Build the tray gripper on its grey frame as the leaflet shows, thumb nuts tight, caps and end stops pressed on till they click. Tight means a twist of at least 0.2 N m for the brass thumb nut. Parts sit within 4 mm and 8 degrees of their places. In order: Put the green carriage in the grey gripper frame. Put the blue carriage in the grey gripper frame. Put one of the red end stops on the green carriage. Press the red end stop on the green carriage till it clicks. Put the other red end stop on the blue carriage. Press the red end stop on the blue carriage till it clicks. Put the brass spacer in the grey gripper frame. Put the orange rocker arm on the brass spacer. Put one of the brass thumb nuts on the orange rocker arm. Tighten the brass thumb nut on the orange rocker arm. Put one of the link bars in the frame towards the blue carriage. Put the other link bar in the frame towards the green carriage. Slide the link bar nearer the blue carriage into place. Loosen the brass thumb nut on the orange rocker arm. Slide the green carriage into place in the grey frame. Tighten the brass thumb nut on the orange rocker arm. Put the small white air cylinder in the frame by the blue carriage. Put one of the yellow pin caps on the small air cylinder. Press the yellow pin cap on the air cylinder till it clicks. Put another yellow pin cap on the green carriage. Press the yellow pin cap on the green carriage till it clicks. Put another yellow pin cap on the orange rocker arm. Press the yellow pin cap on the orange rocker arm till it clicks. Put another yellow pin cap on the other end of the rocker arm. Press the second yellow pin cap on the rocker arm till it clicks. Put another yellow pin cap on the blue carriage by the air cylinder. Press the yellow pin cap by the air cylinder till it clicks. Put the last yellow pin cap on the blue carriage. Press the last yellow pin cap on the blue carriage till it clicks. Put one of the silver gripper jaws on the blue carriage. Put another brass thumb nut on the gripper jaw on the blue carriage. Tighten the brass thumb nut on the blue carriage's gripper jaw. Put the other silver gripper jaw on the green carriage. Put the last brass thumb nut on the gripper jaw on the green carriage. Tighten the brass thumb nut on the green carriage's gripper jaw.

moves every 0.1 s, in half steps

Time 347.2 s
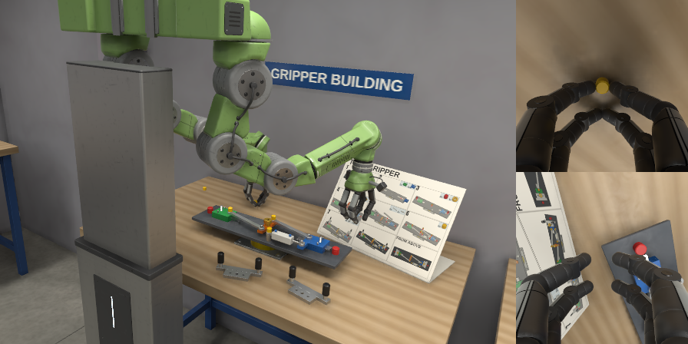C519 R580628544500600500421500439023t519481647i518519647m482519647r482481646e513585509 L502664649500600500598500522013t518514647i518485647m482494647r482507647e451578596

Lt500496498i500508497m500510496r500490496
Lt500495498i500509496m500512495r500488495
L497490499t500494498
L497476497
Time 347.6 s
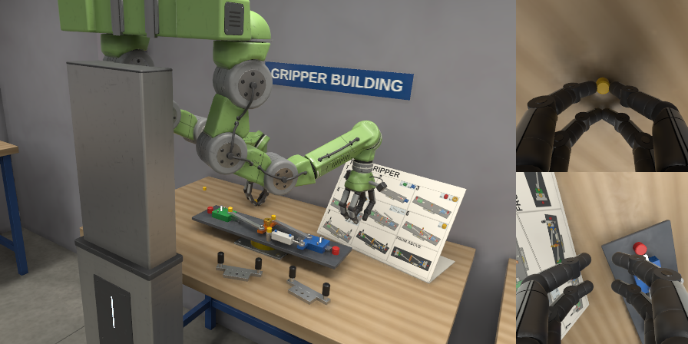C519 R580628544500600500421500439023t519481647i518519647m482519647r482481646e513585509 L502662649500600500598500522011t518514646i518487645m482495647r482506647e451578596

L497454497500504500500
L497430493500512500500
L498414479500526500500
L497412456500538500500
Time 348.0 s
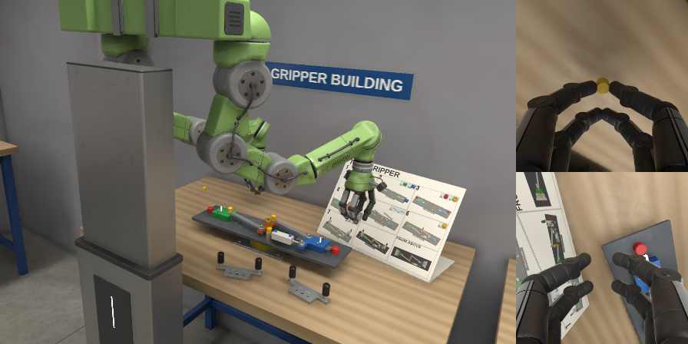C519 R580628544500600500421500439023t519481647i518519647m482519647r482481646e513585509 L502647646501600501600499508011t518514646i518487645m482495647r482506647e448579592

L497424432499546503500
L499444411499548503500
L500464398499548503500
L500482392499548503500
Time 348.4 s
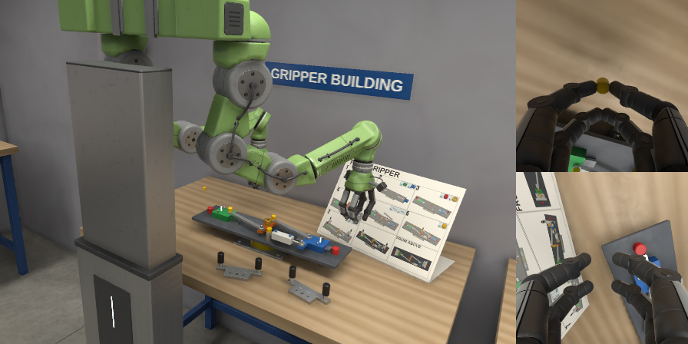C519 R580628544500600500421500439023t519481647i518519647m482519647r482481646e513585509 L502636627501600502596500474011t518514646i518487645m482495647r482506647e443581580

L500494392498548501500
L499500390496548502500
L499500390496548502500
L499500390498548501500
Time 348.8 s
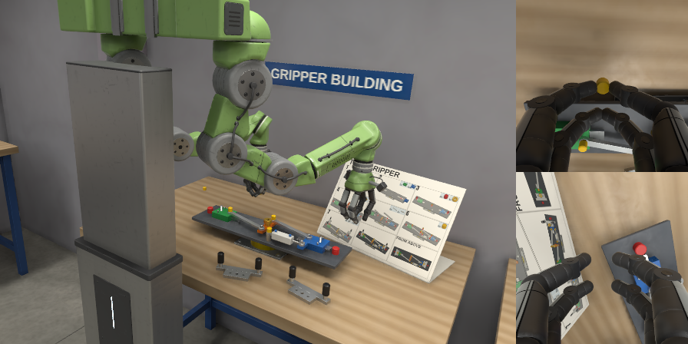C519 R580628544500600500421500439023t519481647i518519647m482519647r482481646e514585509 L503636604501600501581500442011t518514646i518487645m482495647r482506647e436583567

L499502390498550501500
L498502388499550503500
L498500388498548501500
L499500390498548501500
